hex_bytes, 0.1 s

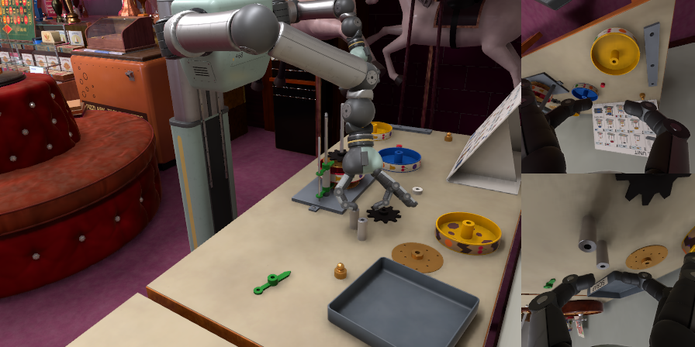R 213 511 842, 0 86 -50, 100 -5 -8, 34, tips 0 -27 129, 23 102 129, 0 25 131, -23 102 129. L 374 404 1553, 19 86 -47, 87 7 49, 41, tips 0 30 129, 23 -103 129, 0 -29 130, -23 -103 129. Base. Camera 1385, -3 43 90, 100 6 0

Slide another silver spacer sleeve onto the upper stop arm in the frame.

8157FC825800800800BBA800800800800800800800800800800800800800800800800800800AC5800800800800800800800800800800800800800800800
